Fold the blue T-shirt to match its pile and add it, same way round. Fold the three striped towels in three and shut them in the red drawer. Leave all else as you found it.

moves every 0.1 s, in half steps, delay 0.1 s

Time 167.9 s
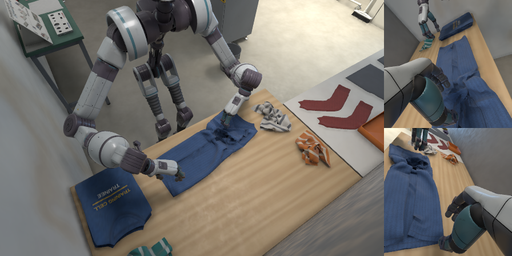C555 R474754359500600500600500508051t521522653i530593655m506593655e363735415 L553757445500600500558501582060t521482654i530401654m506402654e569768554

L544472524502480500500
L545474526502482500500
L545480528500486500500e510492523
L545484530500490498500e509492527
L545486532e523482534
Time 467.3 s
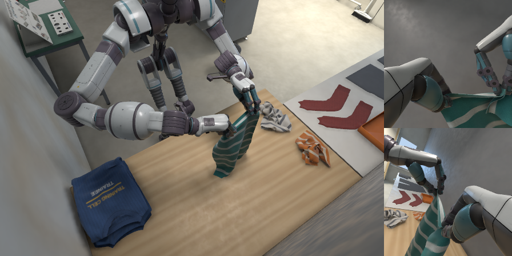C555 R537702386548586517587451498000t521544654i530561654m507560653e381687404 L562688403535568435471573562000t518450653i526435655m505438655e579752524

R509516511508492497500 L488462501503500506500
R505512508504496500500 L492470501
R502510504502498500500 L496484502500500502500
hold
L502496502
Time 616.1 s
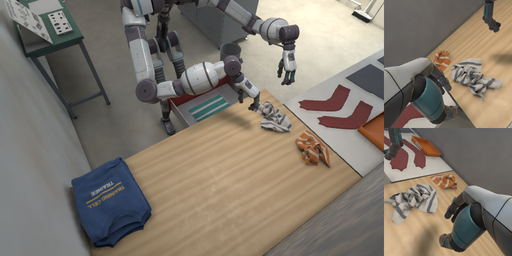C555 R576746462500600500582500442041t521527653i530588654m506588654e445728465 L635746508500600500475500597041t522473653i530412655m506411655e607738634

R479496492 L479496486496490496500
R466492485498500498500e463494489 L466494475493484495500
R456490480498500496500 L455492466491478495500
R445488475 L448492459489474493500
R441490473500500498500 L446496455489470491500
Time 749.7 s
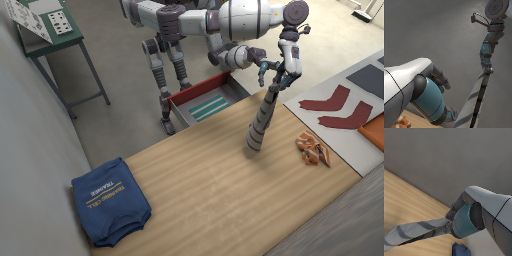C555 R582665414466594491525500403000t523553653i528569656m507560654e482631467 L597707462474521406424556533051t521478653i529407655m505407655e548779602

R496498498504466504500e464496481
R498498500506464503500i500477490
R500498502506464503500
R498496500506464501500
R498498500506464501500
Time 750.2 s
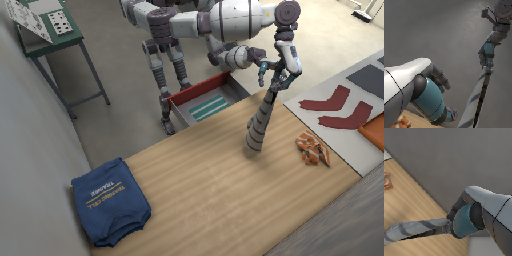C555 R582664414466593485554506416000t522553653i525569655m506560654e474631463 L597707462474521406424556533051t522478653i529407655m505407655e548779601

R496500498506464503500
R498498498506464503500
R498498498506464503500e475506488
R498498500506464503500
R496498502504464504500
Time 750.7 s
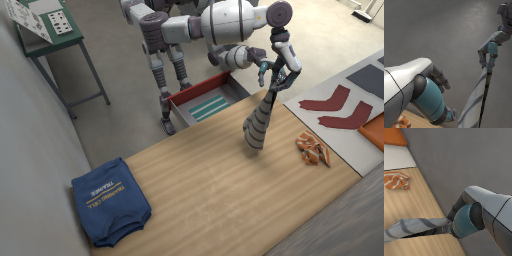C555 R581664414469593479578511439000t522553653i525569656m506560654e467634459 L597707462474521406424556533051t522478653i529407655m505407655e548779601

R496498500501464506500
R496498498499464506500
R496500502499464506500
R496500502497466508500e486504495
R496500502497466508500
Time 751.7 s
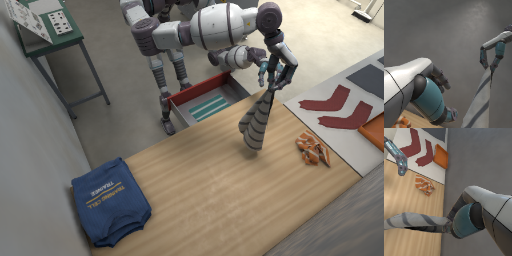C555 R580663414478588459597522495000t522553653i525569656m506559653e460638455 L597707462474521406424556533051t522478653i529407655m505407655e548779601

R494498503497466508500
R494496501497466508500
R492500501497464508500
R492502501495464509500e496502498
R494500501493466509500e498498500
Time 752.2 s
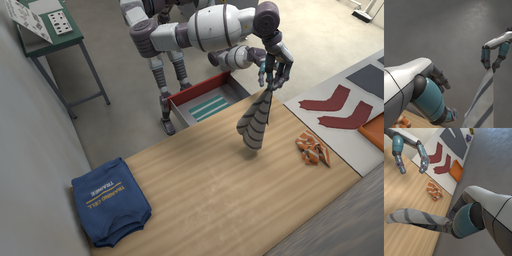C555 R578662414488585449591530528000t522553653i525569656m506559653e458639454 L597707462474521406424556533051t521478653i529407655m505407655e548780601

R494496503493466509500
R494502503493466511500 L500504502500500500500
R494498501491466509500
R494498501491466509500
R494500501493466511500
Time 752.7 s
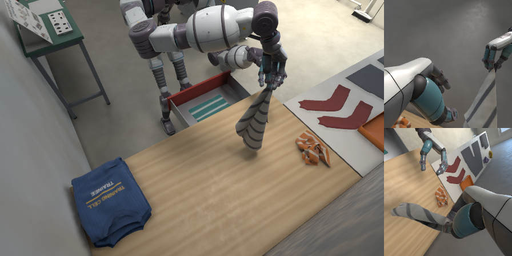C555 R577662414499580440575540553000t522553653i525569656m506559653e457640454 L597707462474521406424556533051t522478653i529407655m505407655e548779602

R494498501493466511500
R494498503491466511500e500494502
R494500501491466509500
R494498499491466509500
R494498499493466511500
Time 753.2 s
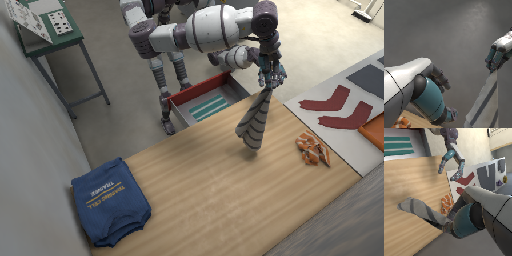C555 R576662414512576436552550569000t522553653i525569656m506559653e457640453 L597707462474521406424556533051t521478653i529407655m505407655e548779602

R494500499493466511500
R494502499491466511500
R494502499489466511500e498492502
R496500500487468511500
R494498499485470509500
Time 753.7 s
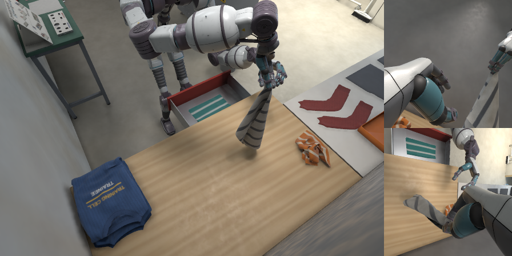C555 R575662413526572436523559577000t522553653i525569656m506559653e458640454 L597707462474521406424556533051t521478653i529407655m505407655e548779602

R494500499483470512500 L500500500
R494502499483468512500
R496502498485468511500
R496502498485470511500
R496500498483470512500e494490501
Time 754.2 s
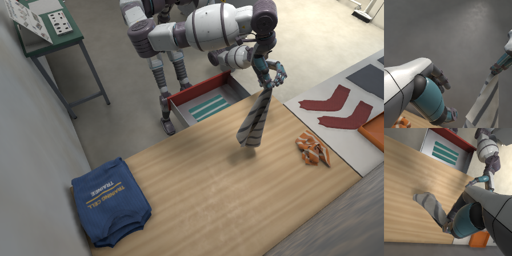C555 R574661413539566436495571570000t522553653i525569656m506559653e457639453 L597707462474521406424556533051t522478653i529407655m505407655e548779602

R496500498483468512500
R496500498485468509500
R498502498485470509500
R498502498485470509500
R498500500487470509500
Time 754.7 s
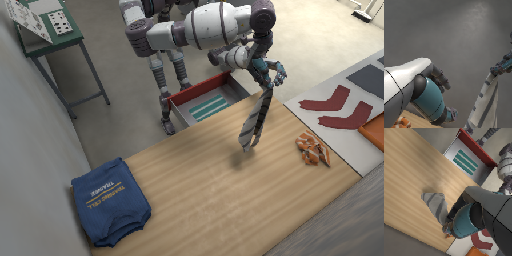C555 R574662412551561439470579554000t522553653i525569656m507559653e454638453 L597707462474521406424556533051t522478653i529407655m505407655e548779602

R498498498489474507500e488492499
R498500500491480507500
R498500500492484505500
hold
hold
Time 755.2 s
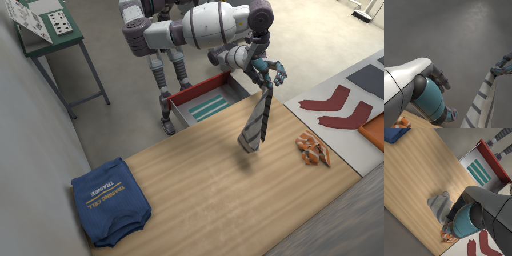C555 R573662413560559446455581538000t522553653i525569656m507559653e452637453 L597707462474521406424556533051t521478653i529407655m505407655e548779602

hold
hold
hold
hold
hold
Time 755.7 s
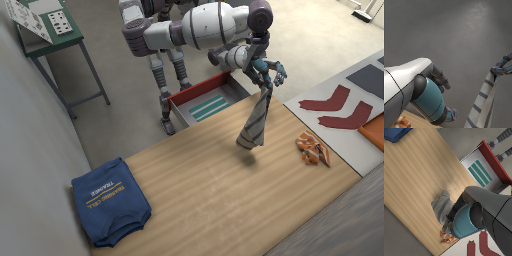C555 R574662413560559446455581537000t522553653i525569656m507559653e452637453 L597707462474521406424556533051t521478653i529407655m505407655e548779602

hold
hold
hold
hold
hold
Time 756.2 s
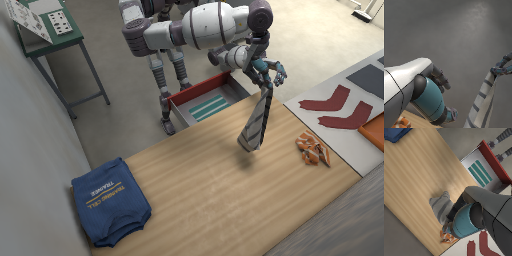C555 R574662412560559446455581538000t522553653i525569656m507559653e452637453 L597707462474521406424556533051t522478653i529407655m505407655e548779602

hold
hold
hold
hold
hold
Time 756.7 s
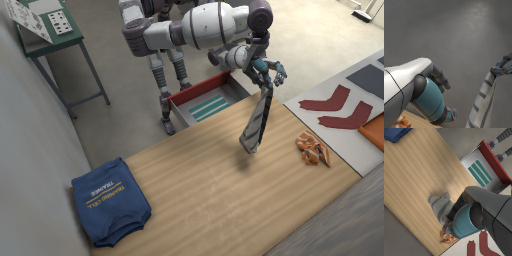C555 R574662413560559446455581538000t522553653i525569656m507559653e452637453 L597707462474521406424556533051t522478653i529407655m505407655e548779602

hold
hold
hold
hold
hold
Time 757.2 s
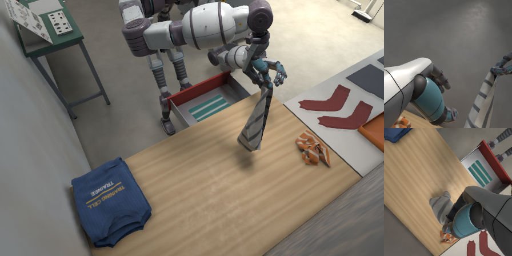C555 R573662413560559446455581538000t522553653i525569656m507559653e452637453 L597707462474521406424556533051t521478653i529407655m505407655e548779602

hold
hold
hold
hold
hold
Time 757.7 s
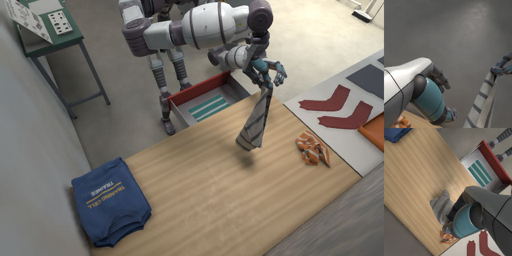C555 R573662413560559446455581538000t522553653i525569656m507559653e452637453 L597707462474521406424556533051t522478653i529407655m505407655e548779602

hold
hold
hold
hold
hold
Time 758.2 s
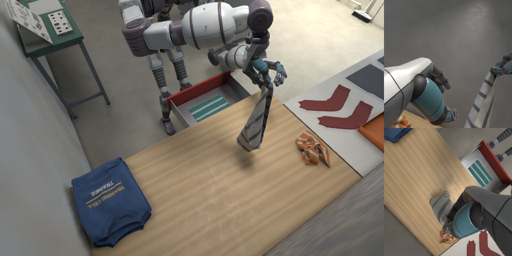C555 R573662413560559446455581538000t522553653i525569656m507559653e452637453 L597707462474521406424556533051t522478653i529407655m505407655e548779602

hold
hold
hold
hold
hold
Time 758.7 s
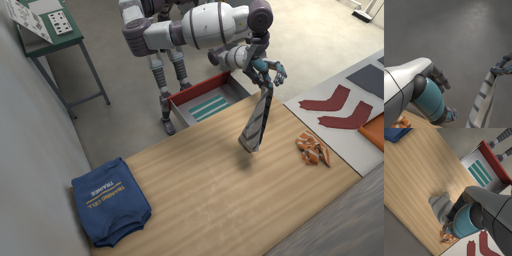C555 R573662413560559446455581538000t522553653i525569656m507559653e452637453 L597707462474521406424556533051t522478653i529407655m505407655e548779602

hold
hold
hold
hold
hold
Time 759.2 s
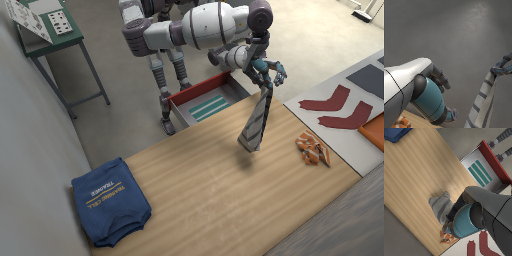C555 R573662413560559446455581538000t522553653i525569656m507559653e452637453 L597707462474521406424556533051t522478653i529407655m505407655e548779602

hold
hold
hold
hold
hold
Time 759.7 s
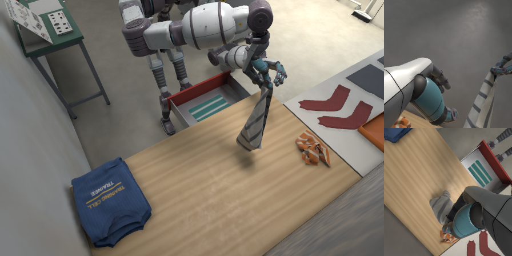C555 R573662413560559446455581538000t522553653i525569656m507559653e452637453 L597707462474521406424556533051t521478653i529407655m505407655e548779602

hold
hold
hold
hold
hold
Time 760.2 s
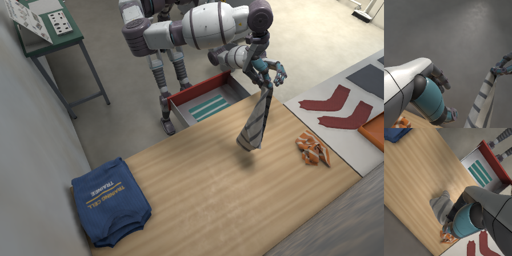C555 R573662413560559446455581538000t522553653i525569656m507559653e452637453 L597707462474521406424556533051t522478653i529407655m505407655e548779602

hold
hold
hold
hold
hold
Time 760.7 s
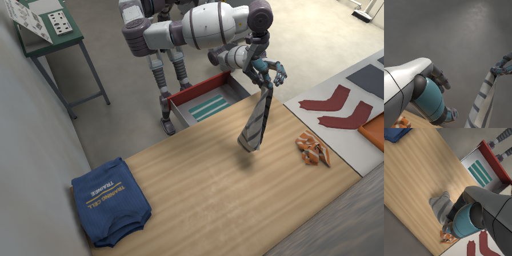C555 R573662413560559446455581538000t522553653i525569656m507559653e452637453 L597707462474521406424556533051t522478653i529407655m505407655e548779602

hold
hold
hold
hold
hold
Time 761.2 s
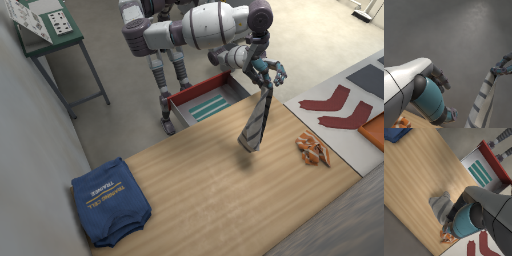C555 R573662413560559446455581538000t522553653i525569656m507559653e452637453 L597707462474521406424556533051t521478653i529407655m505407655e548779602

hold
hold
hold
hold
hold
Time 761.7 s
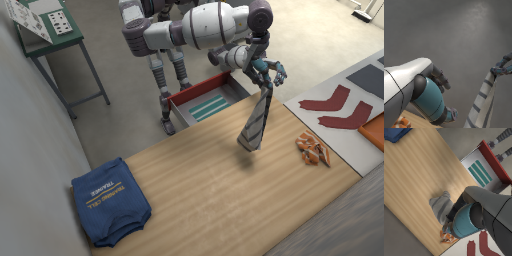C555 R573662413560559446455581538000t522553653i525569656m507559653e452637453 L597707462474521406424556533051t522478653i529407655m505407655e548779602

hold
hold
hold
L499502494500502502500t500495500i501503500m500503500e514498503
L497504488503506506500t500493500i501505500m500505500e526494504
L496506480505508510500i500505500m500505500e536488503
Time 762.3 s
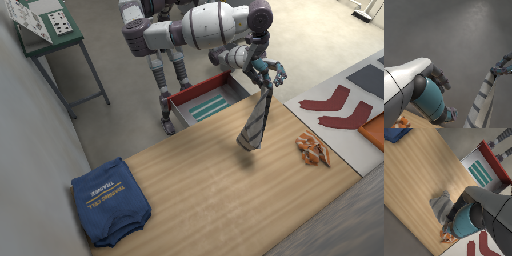C555 R573662413560559446455581538000t522553653i525569656m507559653e452637453 L596707461473521406424555534047t522475653i530408655m505408655e549779602

L496504474505510514500t500499500i500501500m500501500e534486495
L491506469505512516500t500494498i500504499m500502499
L489510465507512515500t500499500i500502500m500502500
L486508461507512515500t500497500i500502500m500501500
L486508459508514517500t500492499i500505499m500503500
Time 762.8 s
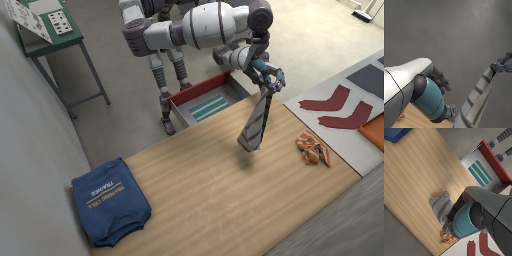C555 R574662413560559446455581538000t522553653i525569656m507559653e452637453 L594709453461521410421543544036t522469653i530413654m505413654e556776599

L484508459508514517500t500501500i500501500m500501500
L484508459509514515500
L480508456511514513500
L476508454511514513500
L476508456509512513500i500499500
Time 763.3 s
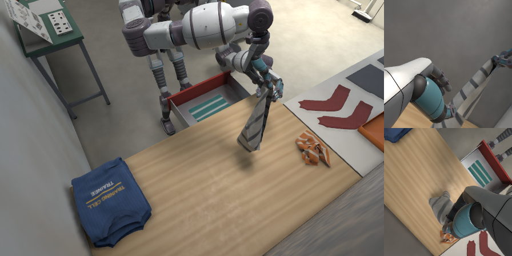C555 R574662413560559446455581537000t522553653i525569656m507559653e452637453 L588711442446521418423527558035t522470653i530415654m505414654e561772590

L478508460507510511500
L483506469507508509500
L488502479505506506500
L495500490
hold
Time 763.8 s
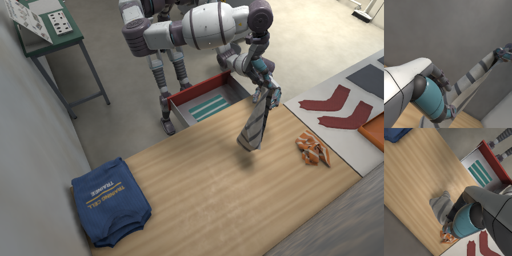C555 R573662412560559446455581538000t522553653i525569656m507559653e452637453 L583713434438521424426518565036t521470653i530414654m505414654e562769582

L500500500
hold
hold
L498504496
L495508492
L491512489e502500500
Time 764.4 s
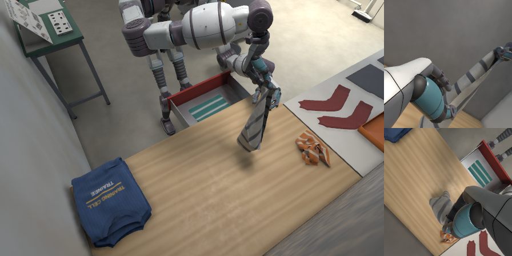C555 R573662413560559446455581538000t522553653i525569656m507559653e452637453 L583713433438521424426518565036t521470653i530414654m505414654e562769582

L487514485e510496503
L484514481500500502500e518494504
L484510479
R500500500 L482508478
L480502476
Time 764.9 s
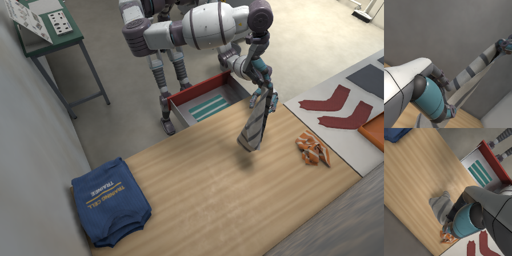C555 R574662413560559446455581538000t522553653i525569656m507559653e452637453 L579717429438520424426517565036t521470653i530414654m505414654e564768582

L480500476e499494484
L482500480e509492491
L489500485e514490497
L493500491e514492499
L495498494
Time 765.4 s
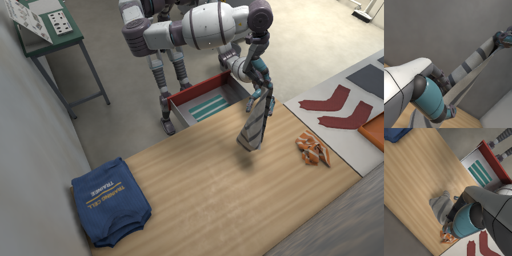C555 R573662412560559446455581538000t522553653i525569656m507559653e452637453 L575717423438520424426517565036t521470653i530414654m505414654e564767578

L498500498
hold
hold
hold
hold
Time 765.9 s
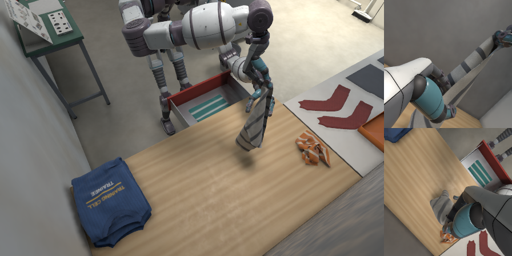C555 R573661412560559446455581538000t522553653i525569656m507559653e452637453 L574716423438520424426517565036t521470653i530414654m505414654e565766578

hold
hold
hold
hold
hold
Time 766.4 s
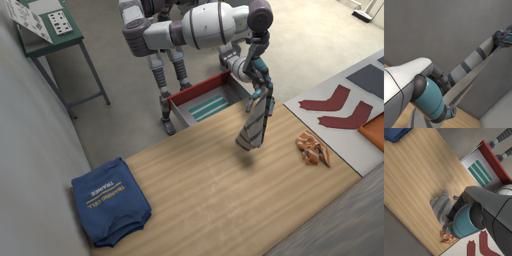C555 R573662412560559446455581538000t522553653i525569656m507559653e452637453 L574716423438520424426517565036t521470653i530414654m505414654e565766578

hold
hold
hold
hold
hold
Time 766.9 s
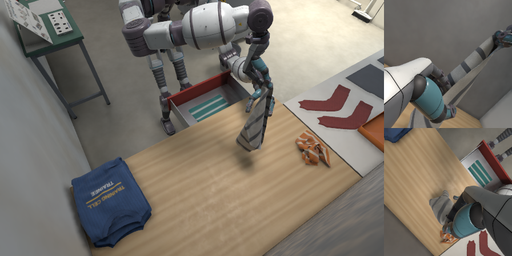C555 R573662412560559446455581538000t522553653i525569656m507559653e452637453 L574716423438520424426517565036t521470653i530414654m505414654e565766578

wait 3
Lt500497500i500503500m500503500
Lt500496500i500504500m500505500
Lt500496500i500504500
Lt500496500i500504500m500505500
Lt500497500i500504500m500505500
Lt500497500i500504500m500505500
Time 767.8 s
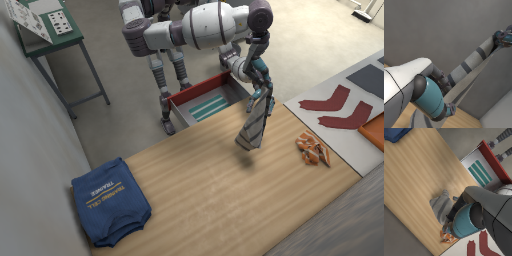C555 R573662412560559446455581538000t522553653i525569656m507559653e452637453 L574716423438520424426517565025t522465653i530419654m505420654e565766578

Lt500497500i500504500m500505500
Lt500496500i500504500m500505500
Li500505500m500505500
Lt499496500i500505500m500505500
Lt499496500i500505500m500505500
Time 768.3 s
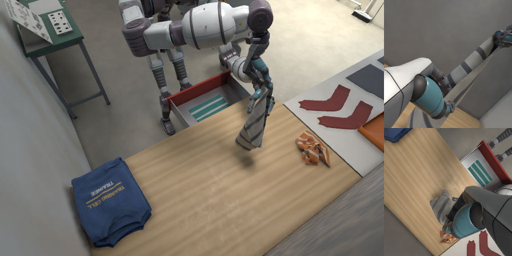C555 R574662412560559446455581538000t522553653i525569656m507559653e452637453 L574716423438520424426517565013t522460653i530426655m506428654e565766578

Lt500496500i500505500m500505500
Lt500496500i500505500m500505500
Lt500496500i500505500m500505500
Lt500496500i500505500m500505500
Lt500496500i500506500m500504500
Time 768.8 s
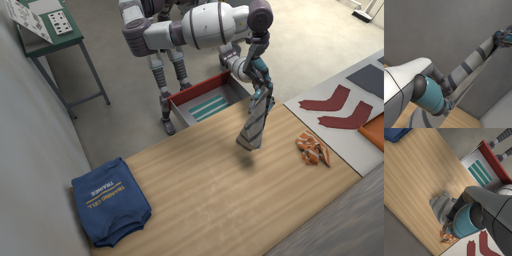C555 R573662412560559446455581538000t522553653i525569656m507559653e452637453 L574716423438520424426517565000t521454653i530433655m505436655e565766578

Lt500496500i500506499
Lt500495500
hold
Lt501487496i499510496m501504498
Lt502477491i498518493m501508496
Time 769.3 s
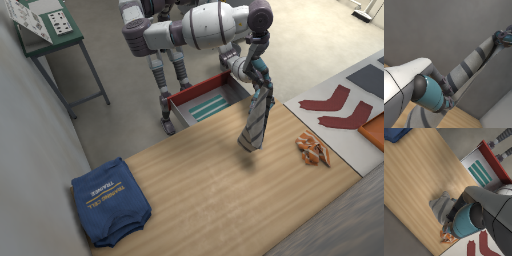C555 R574662412560559446455581538000t522553653i525569656m507559653e452637453 L574716423438520424426517565000t521453654i530435655m505439655e565766578

Lt503470487i498523490m501510494
L502500500
Lm501509495
L504500498
hold
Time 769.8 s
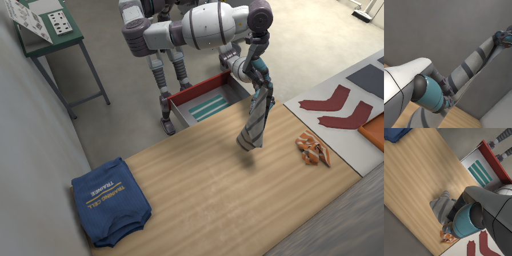C555 R573662412560559446455581538000t522553653i525569656m507559653e452637453 L575716423438520424426517565000t521451653i531438655m505440654e565766578

hold
L500500500
hold
L502500498
hold
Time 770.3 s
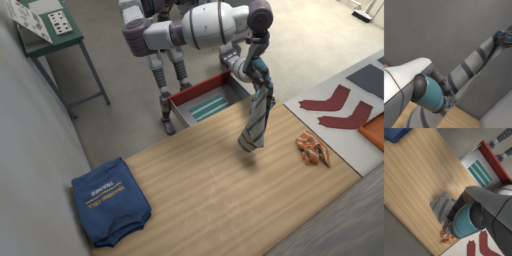C555 R573662412560559446455581538000t522553653i525569656m507559653e452637453 L575716422438520424426517565000t521451653i531438655m505440654e565766578

hold
hold
hold
hold
hold
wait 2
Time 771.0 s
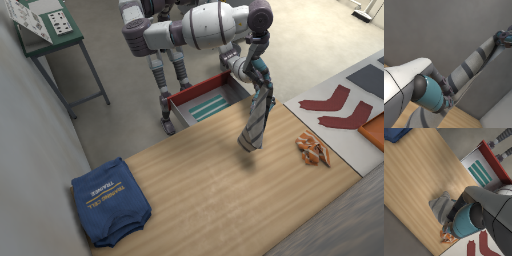C555 R573662412560559446455581538000t522553653i525569656m507559653e452637453 L575716422438520424426517565000t521451653i531438655m505440654e566766578

hold
hold
hold
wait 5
R500500500502504500500 L500498502502500498500
R500500500504510498500 L500496502
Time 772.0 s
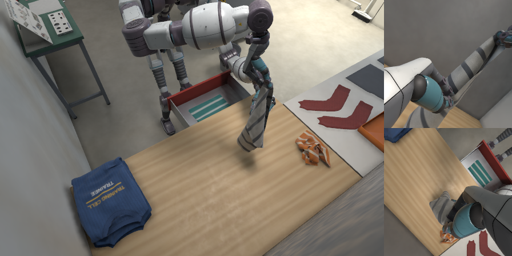C555 R574662412560559446455581538000t522553653i525569656m507559653e452637453 L575716422438520424426517565000t521451653i531438655m505440654e565766578

R498502500506518497500 L500496504500500498500
R498502498508522497500 L499496506500498498500
R498502498512526495500 L499494506500498498500
R498502500512530495500 L499494506500498496500
R498502498512532495500e513496505 L501494506502498496500
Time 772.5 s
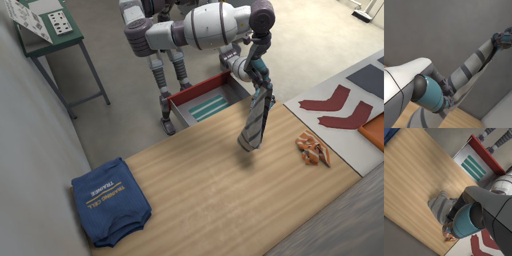C555 R573662412552561441464579550000t523553653i525569656m507559653e454637453 L575715423439522424426518564000t521451653i531438655m505440654e565766578

R500502498512532495500 L503494506502498496500
R498500496514530495500 L503492506500498496500
R498504496514530495500 L503496506500498496500
R498502496513530493500 L503494506499496494500
R498502498513530491500 L505494506499496494500
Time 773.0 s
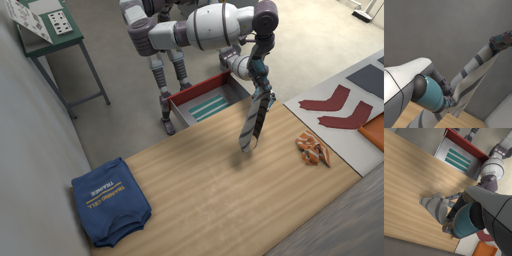C555 R571663411537566435485574566000t523553653i525569655m507558653e457637454 L575714425442525423425521563000t521451653i531438655m505440654e565766579

R498502496513530491500 L505496506499496494500
R498500496513530491500e502498500 L505496506499496494500
R498500496513530491500 L505496508499494492500
R498500496513530493500 L507496507499494492500
R498500496515530493500 L507496507499496494500
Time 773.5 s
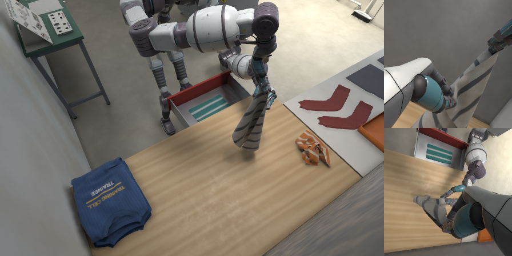C555 R570663410524571434510565575000t523553653i525569655m507558653e458638454 L577713426447528420424526560000t521451653i531438655m505440654e564767580

R498500496515530491500 L507496505499496494500
R497502494513530491500 L509496507499496494500
R495500492513530491500 L507494507499496492500
R495498494513530491500 L509494507499494492500
R498500496513530491500m500494497e492502497 L509494505499494492500
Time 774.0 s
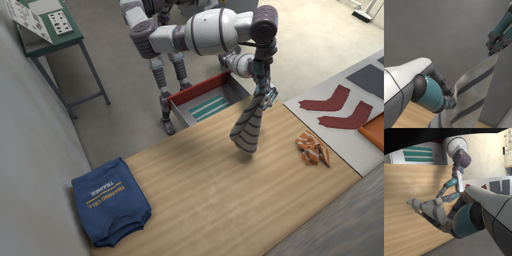C555 R569664409512578439536554576000t524553653i525569655m507557653e458640454 L579712428452531418424531557000t521451653i531438655m505440654e564767581

R498502496511530489500 L509494505501496490500
R497502494511530487500 L509492505501496488500
R497500494511530487500 L511490505501496488500
R499502492511530489500 L511492505503496488500
R499502490511528489500 L513492505503496488500
